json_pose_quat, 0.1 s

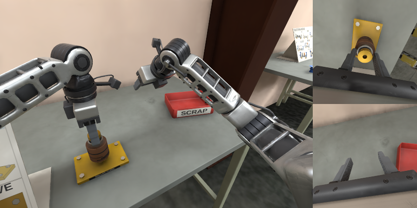R 581 -291 178, 74 3 -67, 4 -100 0, 66. L 482 -71 116, 0 0 -100, -100 10 0, 43. Base. Camera 116 -48 417, 72 -45 -53, -53 -85 0
{"right": {"position": [0.581, -0.291, 0.178], "rotation": [0.008, -0.914, -0.017, -0.406], "gripper": 0.066}, "left": {"position": [0.482, -0.071, 0.116], "rotation": [0.000, 0.672, -0.741, 0.001], "gripper": 0.043}, "base": [0.000, 0.000, 0.000]}

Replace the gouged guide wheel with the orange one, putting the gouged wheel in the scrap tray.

{"left": {"position": [0.482, -0.070, 0.116], "rotation": [0.000, 0.482, -0.876, 0.000]}}
